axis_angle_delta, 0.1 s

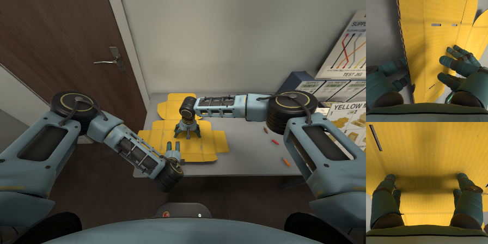R 492 -23 786, 8 1 -100, 0 100 1, 112, tips 18 -68 131, 19 65 131, -19 66 131, -19 -66 131. L 366 42 800, 64 0 -76, 76 0 64, 41, tips 19 28 113, 19 -29 113, -19 -29 113, -19 28 113. Base. Head 0 52. Camera 125 0 1356, 62 0 -79, 0 -100 0

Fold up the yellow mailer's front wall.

right position: -0.1 -0.1 -1.1; rotation: -0.87 -0.45 0.21 0.5; thumb: 0.0 0.2 0.1; index: 0.0 0.2 0.0; middle: 0.0 0.0 0.0; ring: 0.0 0.0 0.0
left position: 2.3 0.0 2.1; rotation: -0.18 0.86 0.48 0.1; gripper: 4.0; thumb: 0.0 -0.1 0.0; index: 0.0 0.1 -0.1; middle: 0.0 0.1 -0.1; ring: 0.0 0.0 0.0
base: 0.0 0.0 0.0
head: 0.1 0.0
